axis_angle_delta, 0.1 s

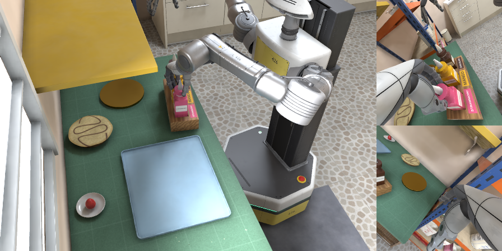R 407 -419 1064, 0 0 -100, 100 0 0, 104, tips 9 -10 133, 25 112 135, 7 113 135, -11 113 131. L 544 28 994, 2 1 -100, -7 100 1, 40, tips 14 -22 134, 24 -78 135, 6 -79 135, -11 -72 131. Base. Camera 960 938 1815, -31 -63 -71, -90 44 0

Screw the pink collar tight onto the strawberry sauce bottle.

right position: 0.0 0.0 0.0; rotation: 0.25 0.97 0.04 0.1
left position: 0.0 0.0 -0.2; rotation: 0.00 0.05 -1.00 24.0; gripper: 3.7; thumb: 0.0 -0.2 -0.1; index: 0.1 0.1 0.0; middle: 0.0 0.1 -0.1
base: 0.0 0.0 0.0
